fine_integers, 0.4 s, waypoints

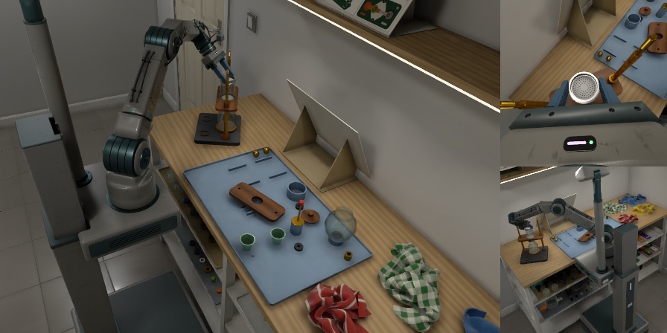R 593 368 271, 43 -52 -74, -77 -63 0, 57. Base. Camera -140 -964 1024, 43 65 -63, 86 -51 7
59268,36796,27060,24163,-11429,9326,5669,0,0,0

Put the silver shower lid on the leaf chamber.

59274,36812,27008,24165,-11406,9294,6969,8,0,-5
